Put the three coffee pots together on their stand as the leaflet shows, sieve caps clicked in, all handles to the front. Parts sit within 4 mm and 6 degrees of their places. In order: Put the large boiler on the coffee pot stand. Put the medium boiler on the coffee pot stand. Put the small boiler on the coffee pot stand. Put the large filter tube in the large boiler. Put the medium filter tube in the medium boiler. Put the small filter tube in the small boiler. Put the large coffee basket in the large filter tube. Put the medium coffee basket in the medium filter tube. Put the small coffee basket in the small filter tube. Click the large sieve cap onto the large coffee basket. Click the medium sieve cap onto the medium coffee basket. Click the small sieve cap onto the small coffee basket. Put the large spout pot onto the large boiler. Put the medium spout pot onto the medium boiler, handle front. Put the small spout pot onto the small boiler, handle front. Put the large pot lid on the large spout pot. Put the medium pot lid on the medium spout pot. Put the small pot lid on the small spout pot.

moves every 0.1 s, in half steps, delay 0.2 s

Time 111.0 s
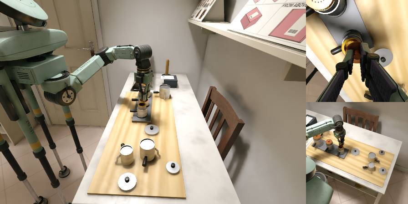C531 R486607441501600500588499452011e421566502

R500510500
hold
hold
R500504500
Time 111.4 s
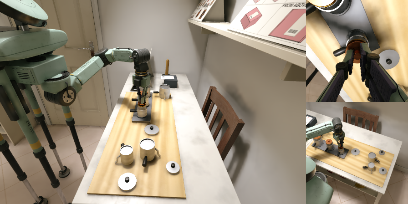C531 R486610441500600500588500452011e421568503

R500510500
R500512500
R500510500
hold
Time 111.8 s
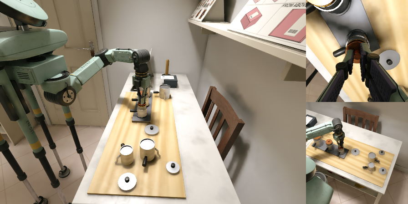C531 R486612441500600500588500452011e422568503

hold
hold
R500506500
R500510500
R500514500
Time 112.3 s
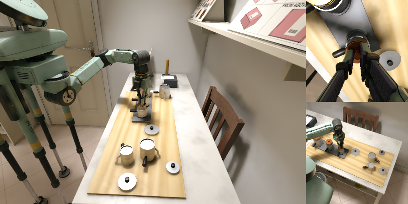C531 R486613441500600500588500452011e422569503

R500518500
R502522500
R500526500
hold
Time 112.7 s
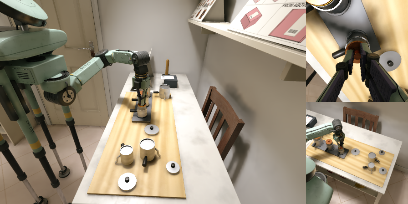C531 R486613441501600500588499452011e422570503

R500522500
R500512500e498498500
R500500500e498492498
R500486500e501490496
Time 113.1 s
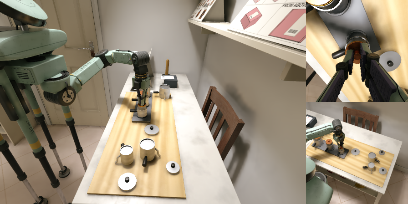C531 R486613441501600500588499452011e422570503

R500474500e501488496
R500478500
hold
hold
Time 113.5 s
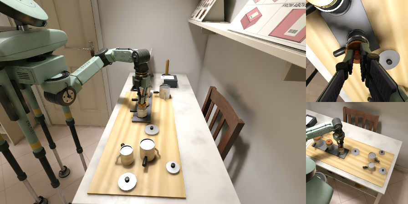C531 R486610442500600500588500452011e421568503

hold
R500510500
R500520498
R500520498
R500514500500500500516
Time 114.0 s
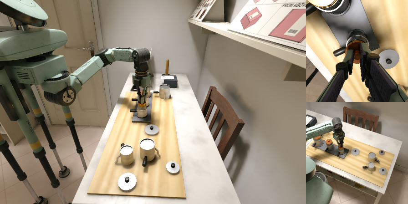C531 R486611441500600500588500452011e422568503

R500508502
hold
R500502500
hold
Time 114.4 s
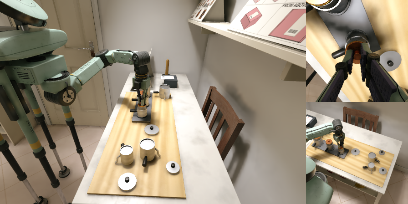C531 R486614441500600500588500452015e422569503

hold
hold
hold
R507478509500496500500
R514454525500490500540e493476495
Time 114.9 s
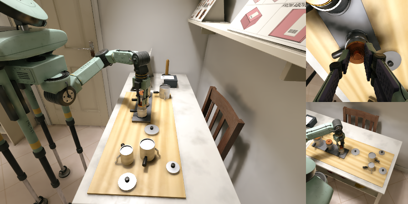C531 R486614441500600500588500452027e422569503

R527452547500478500540e488474496
R539462569500470500540e488480498
R546478579500466500540e494490499
R545486581500464500540e498492498
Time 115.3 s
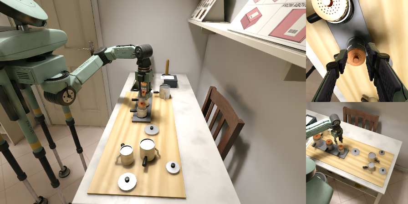C531 R490605449500600500593500463039e420566502

R543494580502464500540e503496496
R547496583502464500540e507498495
R548500579500466498537e513500494
R546502579500464498500e515500492
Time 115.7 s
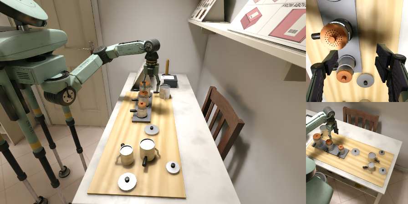C531 R500603466499600500599500488074e420564502

R545504581502464498500e518502491
R545504581502464500500e527504486
R548506579502464500500e534504481
R547512581502464498500e534508481
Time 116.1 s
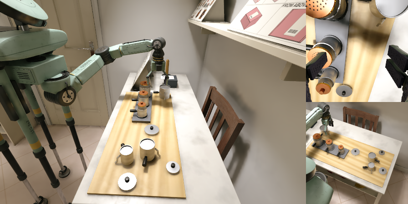C531 R511603486499600499598501518106e425565499

R547516581502464498500e538514478
R546522577502466498500e545518473
R538532563502472498500e538520478
R527536543502480498500
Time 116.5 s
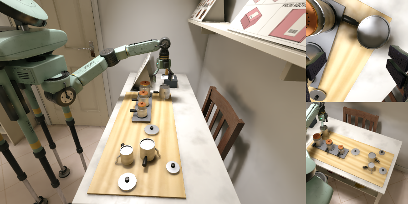C531 R520605501499600499591501541107e432566496

R514526523
hold
hold
hold
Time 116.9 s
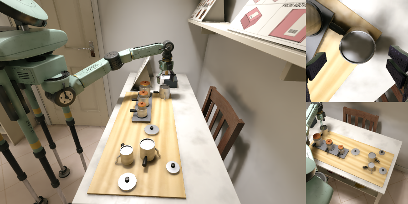C531 R525611509500600500586500552107e438571492

R502528500500500500485
R502552500
R500558500
R500544500500500500482
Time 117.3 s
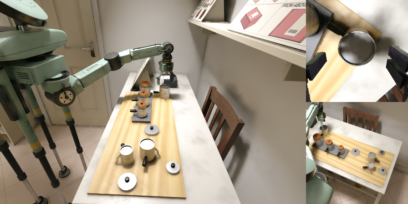C531 R525615509500600500586500552106e438572493

R500526500
R500512500
hold
hold
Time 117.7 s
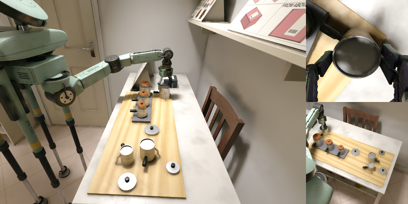C531 R525623509500600500586500552086e437577495

R500500500500500500483
hold
hold
hold
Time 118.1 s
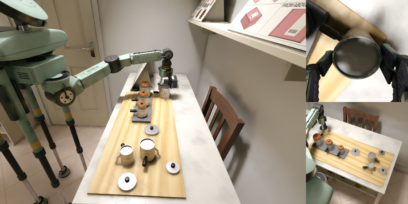C531 R525623509500600500586500552079e437577496

hold
hold
hold
hold
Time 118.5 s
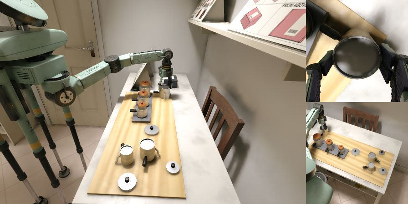C531 R525623509500600500586500552078e437577496

R500476500e503482492
R500448500e505468485
R498420500
R496406499
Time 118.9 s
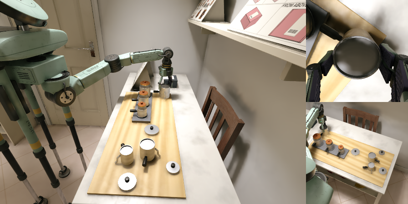C531 R525620509500600500586500552078e437576495

R487402496
R472404495
R452414494e462452508
R437422491e442452521
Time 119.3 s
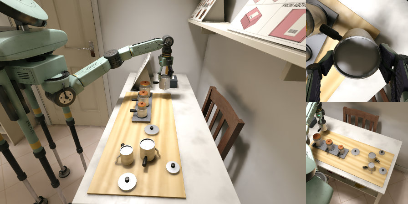C531 R523601509500600500586500552078e439567490

R423438489e426462532
R417454486
R409468485e419500547
R407484486e423520550
